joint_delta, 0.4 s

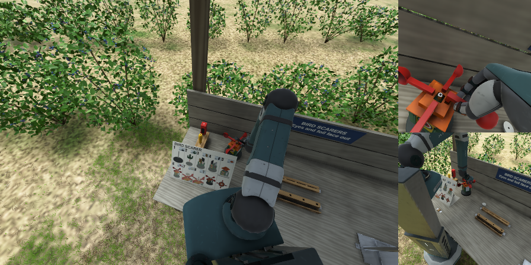R joints 32 60 118 -38 30, 500 -241 185, 26 19 -95, 57 -82 0, 7, tips 15 34 124, 20 57 125, 4 57 125. Torso joints 907. Base. Camera 13 160 1051, 59 -11 -80, -17 -98 0

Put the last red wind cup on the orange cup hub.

R500505496501489493t501512497i500492497m500497499 B500500500
